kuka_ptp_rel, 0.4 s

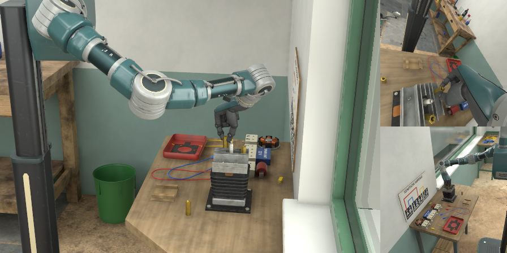R joints 56 28 -57 68 94 -99 -100, 524 -96 193, 0 1 -100, -70 71 0, 2, tips 15 35 124, 17 58 126, 7 45 63, -10 43 56, -22 42 51. Torso joints 875. Base. Camera 475 -1678 829, -3 93 -36, 100 4 0

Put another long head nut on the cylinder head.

PTP_REL {A1 -0.39, A2 -0.28, A3 -0.15, A4 -0.09, A5 -0.30, A6 0.47, A7 -0.07}
GRIP(0.0)
